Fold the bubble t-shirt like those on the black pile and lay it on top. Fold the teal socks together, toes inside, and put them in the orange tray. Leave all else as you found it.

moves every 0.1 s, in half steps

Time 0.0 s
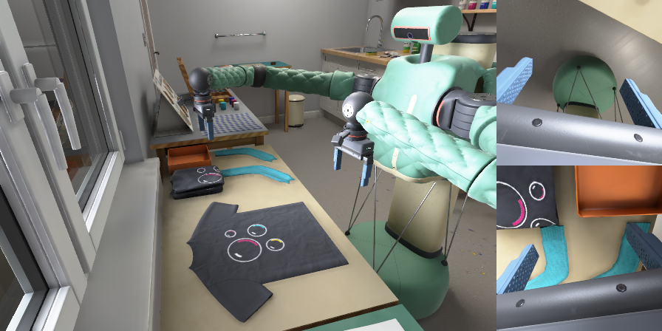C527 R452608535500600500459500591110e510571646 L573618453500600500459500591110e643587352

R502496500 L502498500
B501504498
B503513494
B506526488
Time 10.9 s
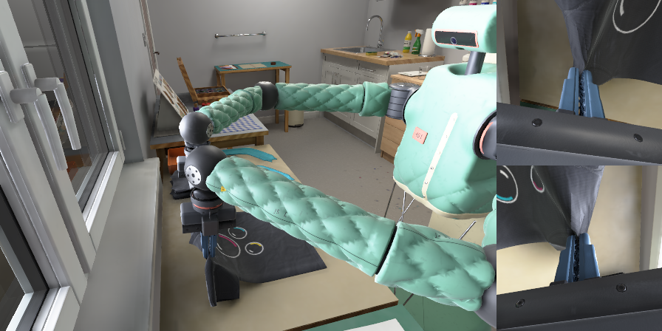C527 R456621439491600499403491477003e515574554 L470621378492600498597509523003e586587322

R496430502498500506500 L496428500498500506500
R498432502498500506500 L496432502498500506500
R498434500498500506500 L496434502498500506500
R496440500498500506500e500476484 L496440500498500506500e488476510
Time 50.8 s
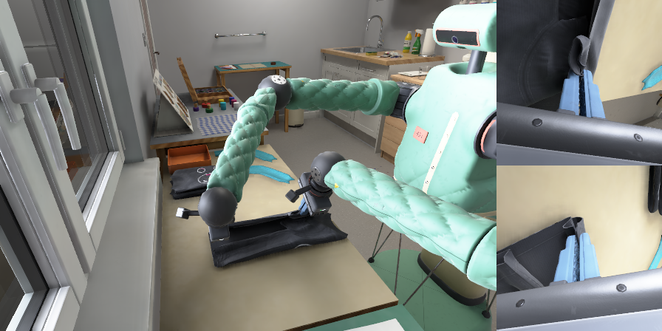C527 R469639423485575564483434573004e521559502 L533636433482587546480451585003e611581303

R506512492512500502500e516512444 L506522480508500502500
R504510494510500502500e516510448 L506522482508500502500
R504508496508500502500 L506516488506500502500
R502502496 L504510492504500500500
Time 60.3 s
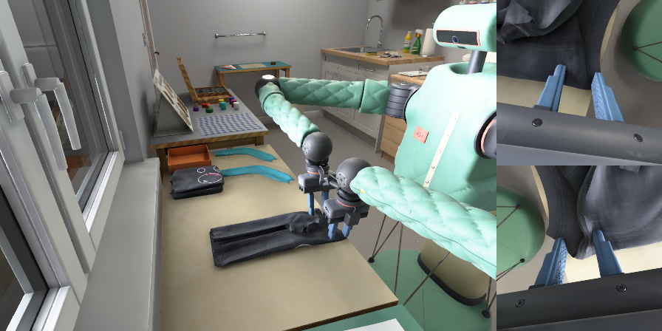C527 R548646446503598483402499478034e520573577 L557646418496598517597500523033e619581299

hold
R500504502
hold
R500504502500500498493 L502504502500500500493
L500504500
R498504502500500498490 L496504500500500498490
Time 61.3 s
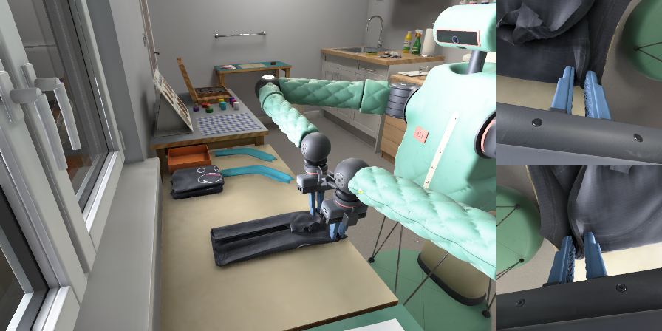C527 R547646446503599483403499478013e520573576 L555646417496598517597500523011e618581299

R496504500 L494504500
R494504500498500498492 L494504500500500500496
R496504500 L494504502
R496504502500500500495 L496504502
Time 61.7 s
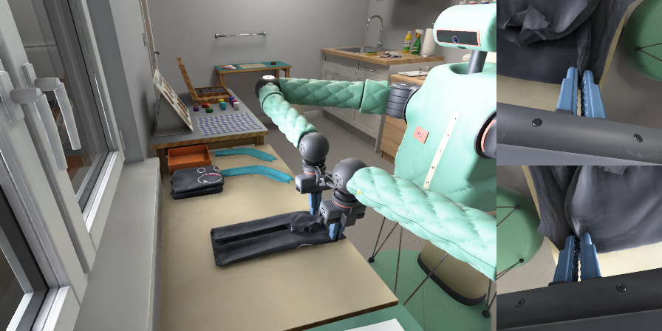C527 R546646445504598483403500478003e520573577 L554646417496598517597501523006e618581299

R494504500 L496504500
R494504500 L494504500
Re500500496
Le494500502
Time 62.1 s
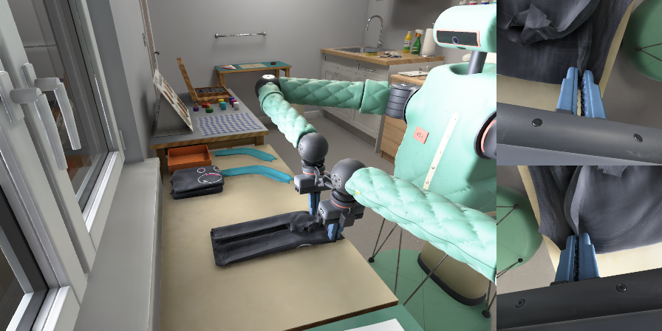C527 R545646445504599483403500478003e520572576 L553646417496598517597500523006e618581299

hold
hold
hold
hold
R500498502 L500498502
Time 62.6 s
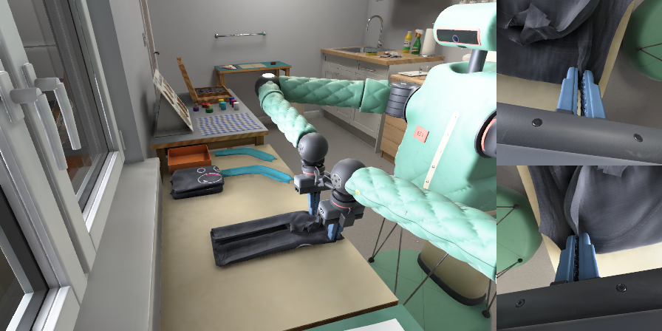C527 R545646445503599483403500478003e520571576 L553646417496598517597501523005e618580299

R498490502500500498500 L498490502500500498500
R494478502 L494478502
R492464500500500498500 L490464502502500498495
R490454500500500498500 L488454500
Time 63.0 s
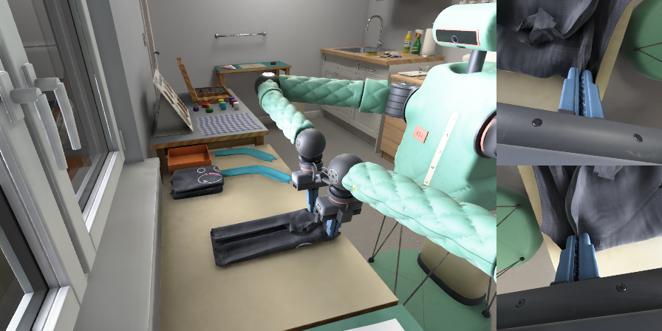C527 R543642445505598483403501478003e520570577 L551642417497598517597499523003e617579300

R490452498500500496500 L488452498500502496500
R486452498 L486452498
R484456498500498498500 L482454498500500496500e488482506
R482458498502498496500 L480456496502500496500e490480506
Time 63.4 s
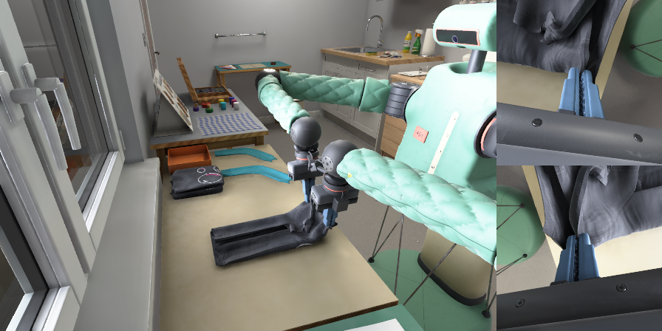C527 R540632444507598484403503477003e520566577 L548632416500598518597496522003e616575300

R480460496502498494500 L478458496502502494500
R472458494502498494500 L472456494502502494500
R468458494502500492500 L466458494500502492500
R464458492502500492500 L462458492500500492500
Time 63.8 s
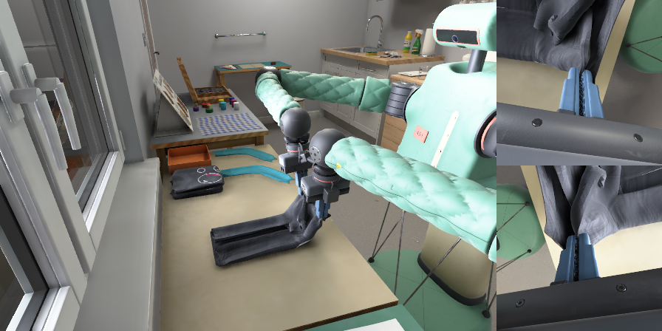C527 R534624443513598486403509477003e520563576 L541624414505598519597491521003e614571302

R460460492500498494500 L458460492500500494500
R460466492500498494500 L458464490502500494500
R460470492502500492500e496498484 L458468492502502494500
R458476492502500492500e494500478 L456474492502502492500e468492522
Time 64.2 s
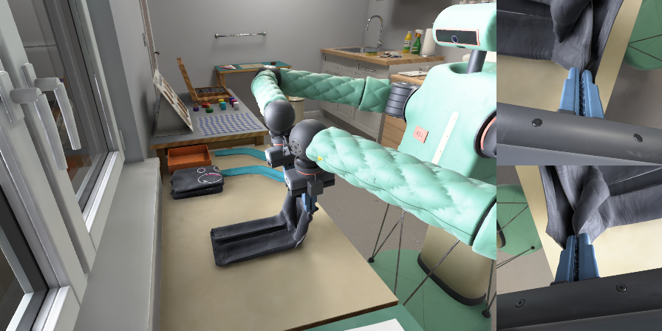C527 R525618440518597487404514476003e520562574 L532617412510597520597486520003e609569305

R454480490502498492500e492508474 L452478488502502490500
R448480490502498490500e490514470 L446478488502502488500
R444482488502498488500e490512466 L442480486502502488500
R444484490502498488500 L444482488502502490500
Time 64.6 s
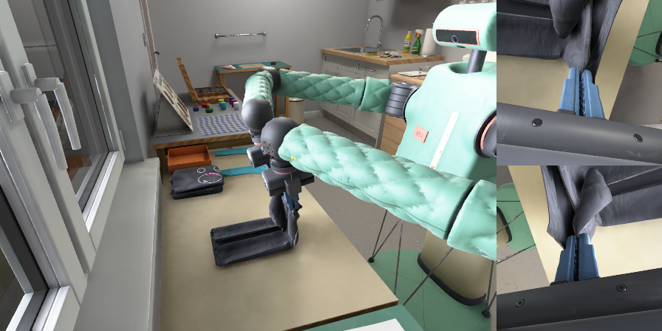C527 R514614438526596488406522475003e519562570 L521614409518596522596478519003e603567309

R452486492502498490500 L452484490502502492500
R464488494502498494500 L462486492502502494500
R476492496502498496500 L474490494500500494500
R490494498500500498500 L488494498
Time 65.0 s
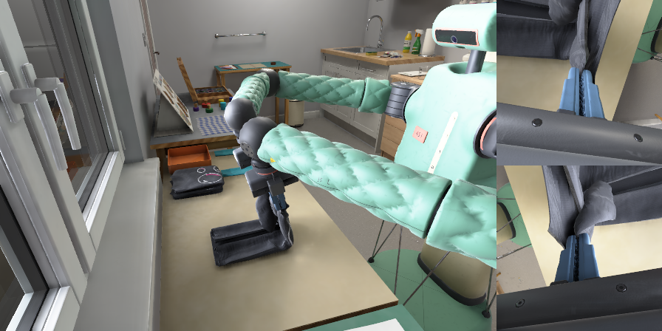C527 R507613436530595490407527474003e518563565 L513612407523595523595473518003e598567313

hold
hold
hold
hold
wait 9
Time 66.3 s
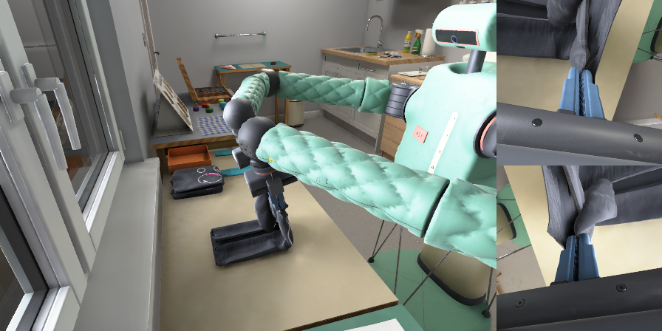C527 R507613436530595490407527474003e518563565 L513612407523595522595473518003e597567313

R496500500500500498500 L496500500500502498500
R488502496500498496500 L486502496502502496500
R476506492502498494500 L474506492502500494500
R464510488502498492500e492518464 L466510488502500492500
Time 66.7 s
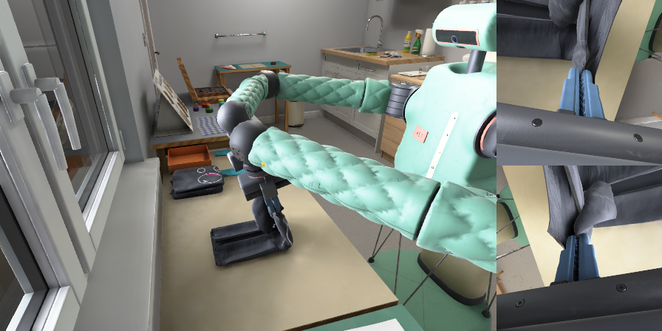C527 R503614435533594491408530473003e517565563 L509613405526594524594470517003e595568314

R458514486502498490500e490518456 L458514486502502492500e466512528
R456514486502498490500 L454514486502502490500e458510534
R458516486502500492500 L456514486500502490500
R460516488502500492500 L458516488500502490500
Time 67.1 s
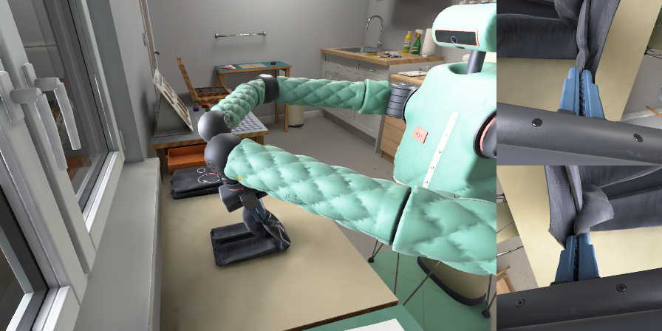C527 R494618431540591493411537473003e516567556 L500617402533591524592463515003e589569319

R464518490502498492500 L462518490502502492500
R466518492502498492500 L466520492502502492500
R468522492502498492500 L468522492502502492500
R468524494502498492500 L466524492502502492500
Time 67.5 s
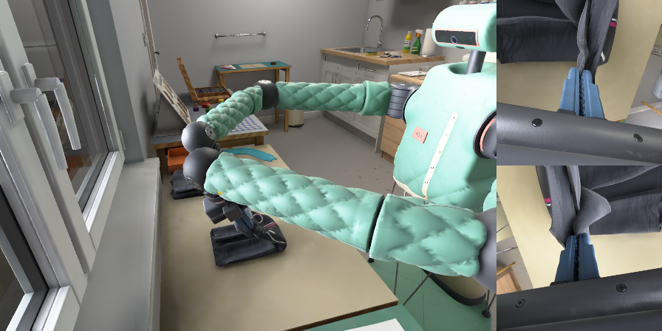C527 R486622429546589495414543473003e515572549 L492621400539589525589457513003e583573324

R470526494502498492500e496526452 L468526494502500492500e462520538
R472528494502498492500e498526454 L470528494500502492500
R476526496502500492500e498530456 L474526494500502494500
R480524496502498492500e496530458 L478524496500502494500
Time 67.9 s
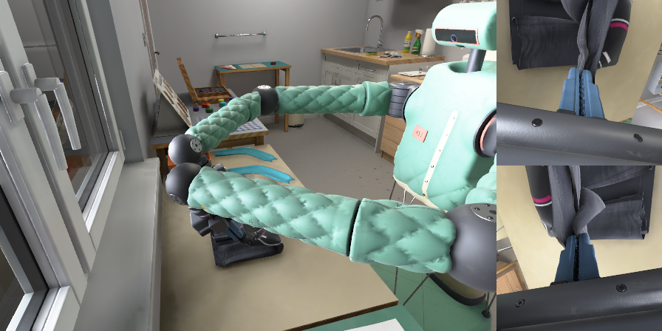C527 R481628428551586496417548473003e514575542 L486628398544586526587452512003e578575330

R482524498502498494500 L482526498502500494500
R484524498500498494500 L484524500502500494500
R486524502500500494500 L484524500500500494500
R486526504502500494500 L486526502500502494500
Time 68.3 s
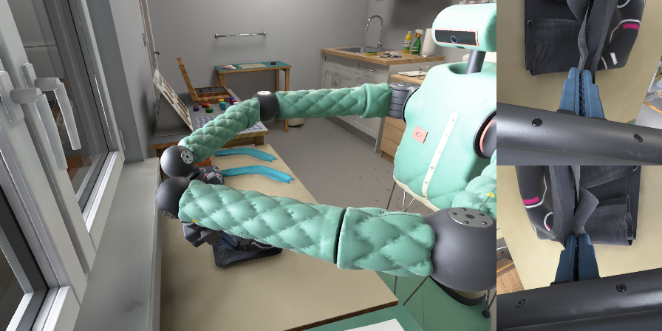C527 R477634427555583497419552472003e514580537 L482633398548584527585448511003e574579334

R486522506502498496500 L486524504500502494500
R488524504502498496500 L488524502500502494500
R490520504500500496500 L490522504
R492516506500500496500 L492518506502500496500
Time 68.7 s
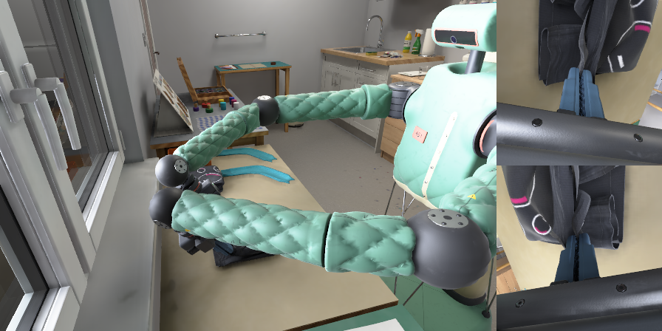C527 R474639428558582498421555472003e514584534 L480639398551582526583445509003e571582338

R496510506500500496500 L494510504
R498506504 L498506504500500498500
hold
hold
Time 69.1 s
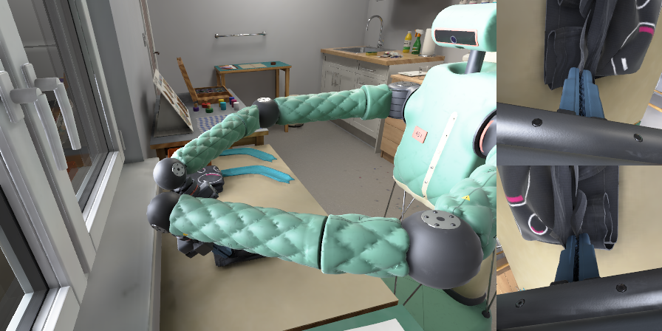C527 R473641428559581498422556472003e514585533 L479641398552581527582444509003e569584340

hold
hold
R498498504e500506474 L500498500
R496500504500498498500e502508470 L498498498500500498500
R494500502 L496500498
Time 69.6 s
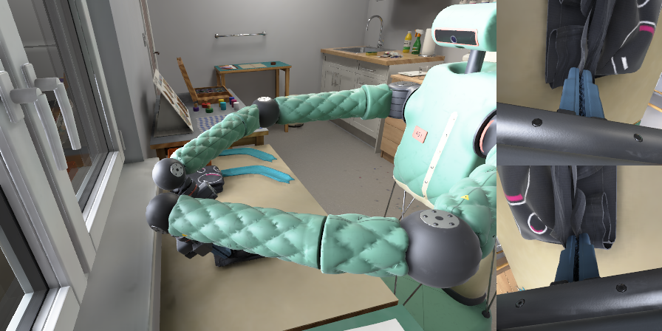C527 R473641428560580499423557472003e514585533 L478641398553580527582443509003e569584340

R494502502502500498500 L494502498500502498500
R494502504 L496502498500502498500
R496500504 L496498498
hold
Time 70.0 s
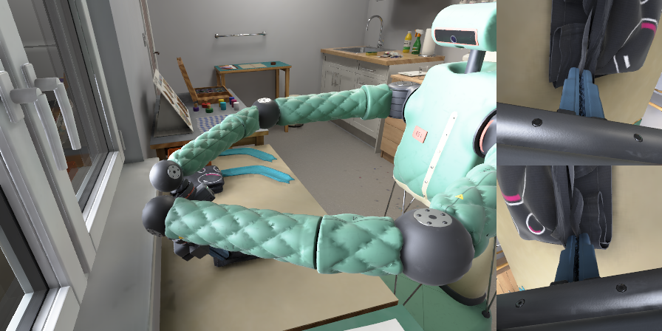C527 R471642429560580499423558473003e514585531 L477642397554580527581442509003e568585342

R500496502
hold
hold
R502496502500498498510 L502496502500500500510
R502494502500498498517 L502494502500500500517
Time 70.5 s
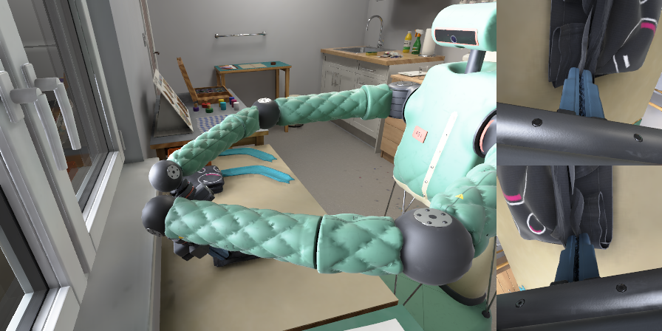C527 R471641428561580500424558472005e514585530 L477641397554580527581442509003e568585342

R502492502500500500500 L502492500
R502490504 L502490500
R500492502 L500490502
R496494500498500502500 L496492502500500502500
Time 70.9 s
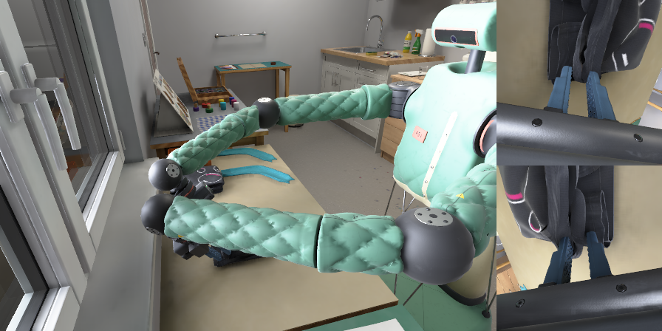C527 R471640428560580500423558472020e514585530 L477640397554580527581443509020e568584342

R492496498 L492496500
R490494500498500504500 L490496498500498504500
R488494498498502508500 L488494500498498506500e486498522
R484494500498502510500 L484492498496498510500
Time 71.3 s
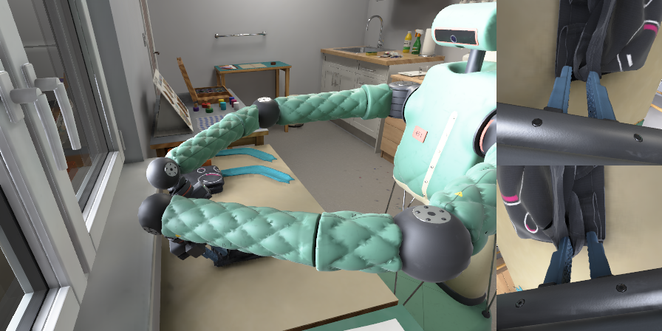C527 R468640428557582498421554472020e514584530 L474640396551582527583445510020e567583342

R480492498498502512500 L480490498496498512500
R478492496498502510500 L476494496498498512500
R476490496498502510500 L476492496498498510500
R478490498498502510500 L478490496498498508500
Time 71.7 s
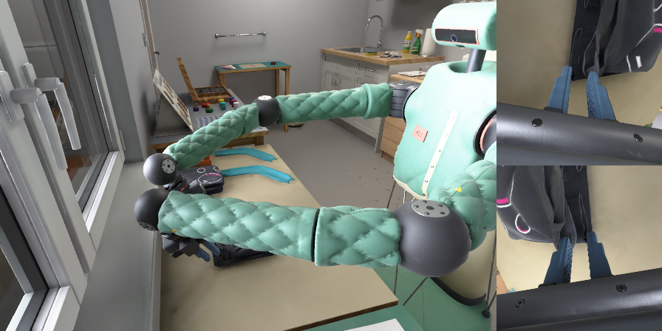C527 R464639427552585497417549472020e514582528 L470639395545585527586451512020e567582343

R482488498496502510500 L484488498496498510500
R488486498496502512504 L488486500496498512503
R496482502496502514500 L496480500496498514500
R502474504496502518504e498482508 L500474500496498518507
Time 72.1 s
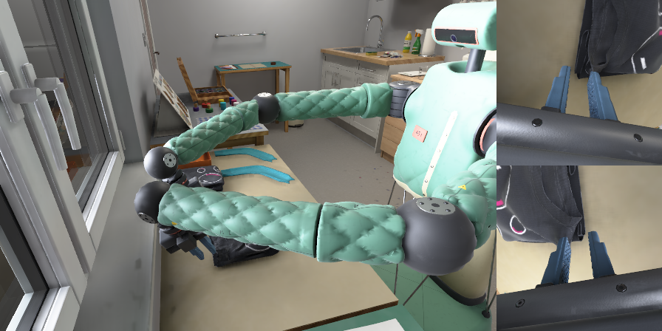C527 R461637426544590494413540473027e514580530 L467636395536590525590460514027e568580342

R502466506496504520500e500476516 L504464500496496520500e510484484
R504456504496504520503e500476518 L506456500496496520503e514482484
R504456506496504518500e500482518 L506454500496496520500e510482488
R504460504494504518500e500482516 L506462500496498518500e514488486
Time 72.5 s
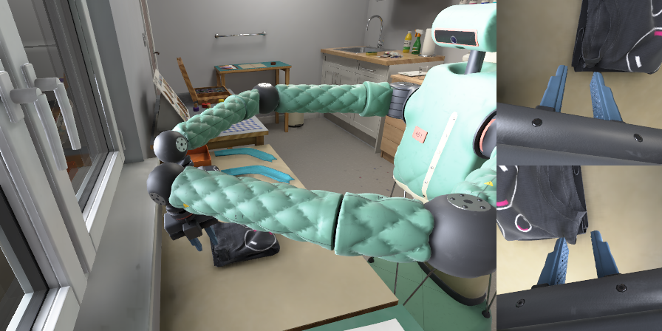C527 R461629427530595490407527474030e514573538 L468629394522595523595473517030e573574335

R510468506494504520500 L510466504496496520500e516486482
R518468506494504522506 L520470506494496522506e524488474
R532468508494504524500 L534468510494496524500
R542470512494504524500 L544470510494496524500
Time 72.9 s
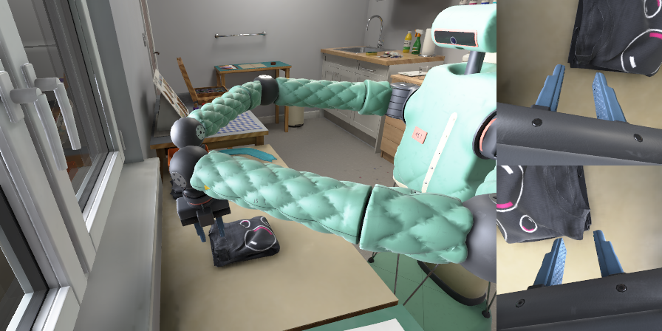C527 R466623428514598485403511476036e515567548 L472623395507598519597489521036e580569328

R550472514496504524500 L552472512496496522500
R552476514496504520509e506482538 L554474514496496520509
R550478512496502518500e506482532 L552478514496496518500
R544480514496502514500e506488530 L548480514496498516500
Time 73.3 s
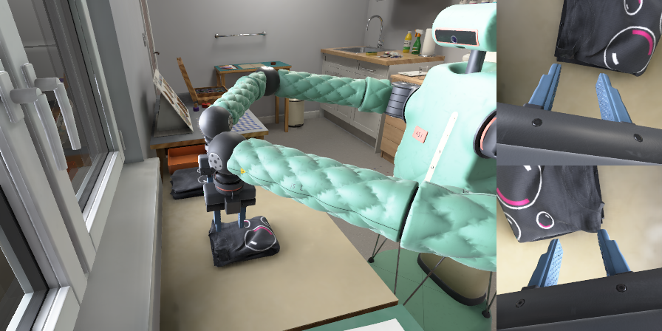C527 R475619430501599483402497478045e517560559 L482619397493598516597503524045e591567318

R534486510496502510500 L536486512498498510500
R524488508498502506500 L526488506498498506500
L512492504
hold
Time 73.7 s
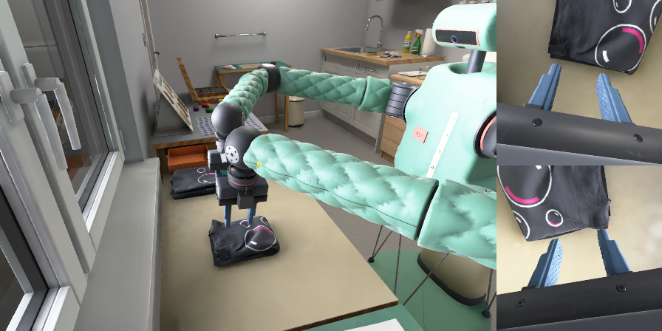C527 R480617431496598481403492479045e518558563 L487617398487598515597509525045e595566315

R502498502500500500500
hold
L504496504500500502500
R508498502498500502500 L508498504
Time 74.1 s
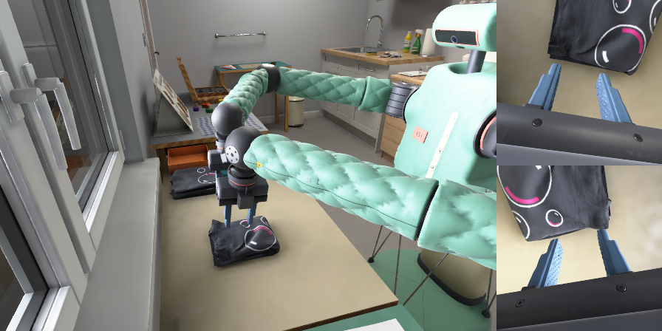C527 R480617431495598481403492479045e518558563 L487617399487598515597509525045e595566315

R514500504498500506500 L512500506500500506500
R522502504498502510500 L520502508498498510500
R530504504496502514500 L528504512496498514500
R538506504496502518500 L536506514496496518500
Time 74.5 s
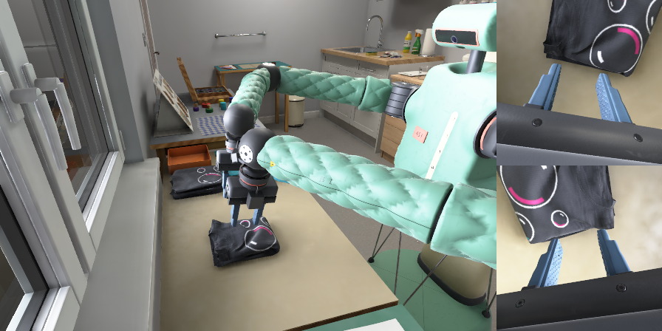C527 R484618431489597480403485480045e519558566 L491618400481597513596515525045e599566312

R542508506496504520500e504494514 L540508516496496520500e524504482
R546510506494504522500e504494510 L544510516494496522500
R548512506494504524500e504496512 L546512518494496524500
R546514508494504526500e502502508 L544514516494496524500
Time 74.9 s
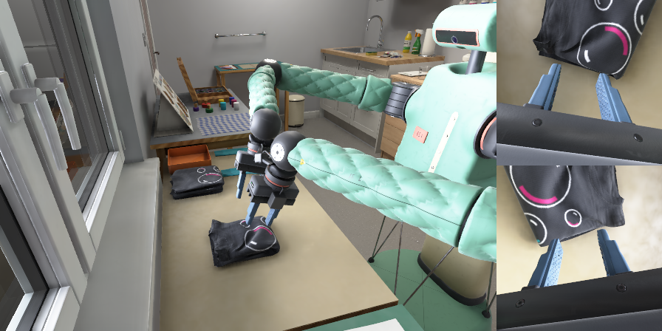C527 R494621432471593477407467484045e520555570 L500621403464593508590533527045e606566307

R544514506494504526500e500504502 L542516516494496526500
R540514506494506526500e498506502 L536516514494496526500
R534516506494506524500e498508498 L532516512494496524500
R528516506494504520500e498508496 L526514508494496520500
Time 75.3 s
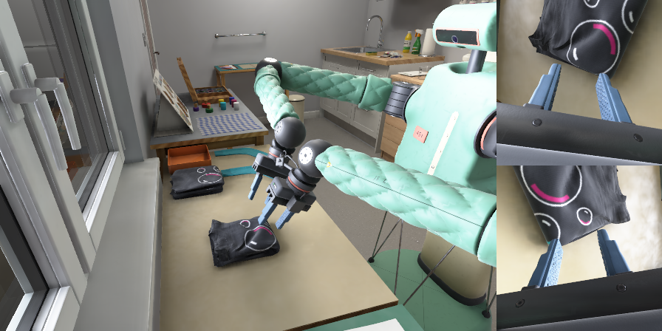C527 R501625433454585474414450490045e521555571 L507625405448585503582550528045e611569304

R522520506496502516500e496516494 L524518508496496516500
R520522506496502516500 L520522508496496516500
R520526506496504518500 L520528506496498518500
R520528506496504518500 L520528506496498518500
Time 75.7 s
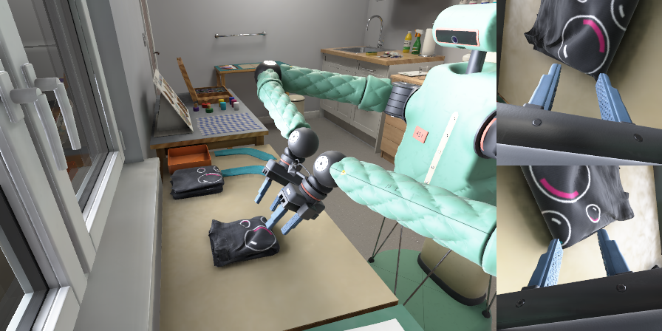C527 R504629434445579473419442492045e520557571 L511629406439579500576558528045e613573302

R520528506496502518500 L520526504496496518500
R516526506496502516500 L516526506496496516500
R512522506498504514500 L512522506496498514500
R510518504498502510500 L510518506498498510500
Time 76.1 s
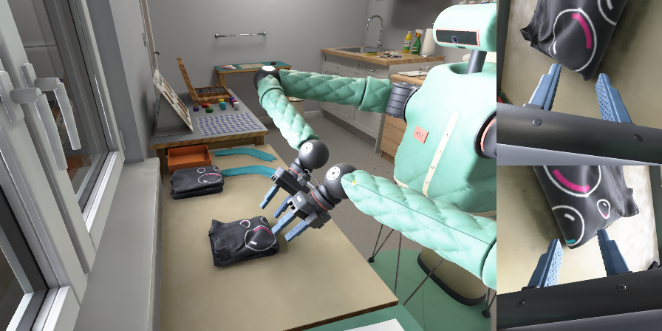C527 R508636435435571473427432495045e519562569 L514636407430571496567568528045e614579301

R508510502498500506500 L506508502498498506500
L504502502
R502498502500500502500
hold
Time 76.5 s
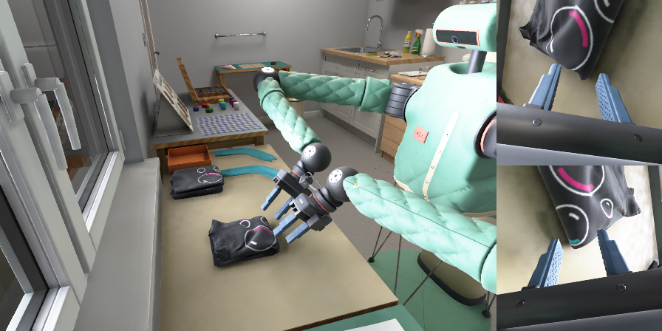C527 R508637435434570472428430496045e518564568 L515637407429570495566569528045e614580301

hold
R498500502 L500498502
R496502502 L498500502
R494506502e498506498 L494504502
